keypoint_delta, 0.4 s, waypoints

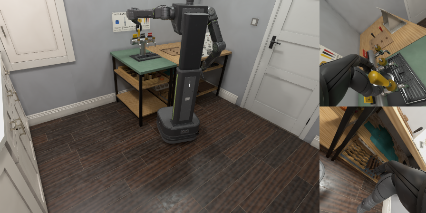R 522 855 1997, 20 98 -2, -40 10 91, 81, tips 13 -10 103, 18 89 104, 3 90 105, -11 90 102, -24 88 86. L -218 434 2217, 0 100 -1, -65 -1 -76, 37, tips 13 -14 105, 20 -64 105, 5 -64 105, -8 -33 54, -18 -32 49. Base. Camera 1515, 3 55 84, 100 -5 0

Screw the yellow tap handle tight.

R500500500500500499499500499t500500500i500500500m500500500r500500500l500500500 L500500498553500493451500507t500501500i500500500m500500500r500500500l500500501 B500500500
